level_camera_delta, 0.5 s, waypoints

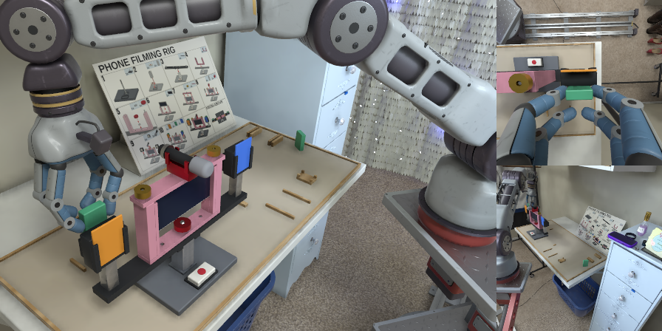R -205 378 464, 11 99 -11, -59 -2 -81, 31, tips 19 -23 147, 18 24 147, -18 11 144, -18 -12 144. Base. Camera 1429, 4 52 85, 100 -7 0

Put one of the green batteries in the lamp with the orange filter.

R498506502497500495485t500508498i500489497m500501500r500499500 B500500500
